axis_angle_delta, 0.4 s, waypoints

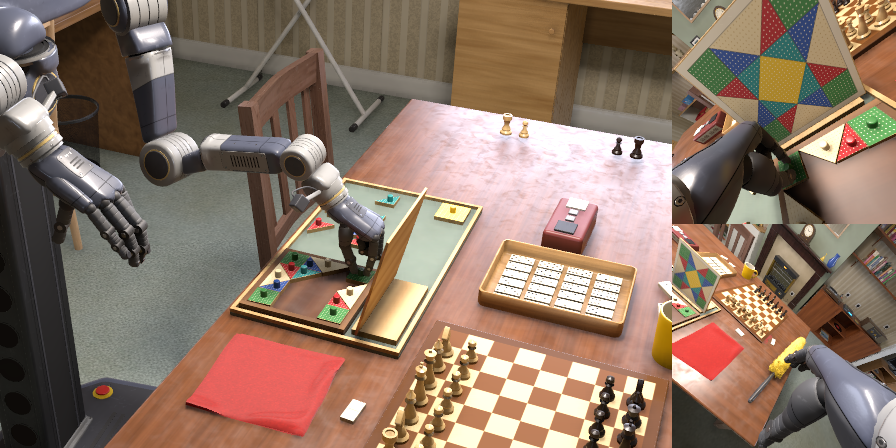R 324 -449 362, 0 0 -100, 100 0 0, 96, tips 15 -12 123, 21 106 124, 4 106 125, -13 107 122, -28 104 102. L 565 67 41, 4 -1 -100, -100 7 -4, 2, tips 15 -34 125, 16 -57 126, 7 -44 67, -10 -41 60, -21 -41 55. Base. Camera 873 -1413 1024, -20 84 -51, 97 25 2

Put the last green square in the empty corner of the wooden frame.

right position: 0.0 0.0 0.0
left position: 0.0 0.0 0.2; gripper: 0.7; thumb: 0.0 0.5 0.0; index: -0.1 -0.6 0.1; middle: 0.0 0.0 0.0; ring: 0.0 -0.1 0.0; little: 0.0 0.0 0.0
base: 0.0 0.0 0.0
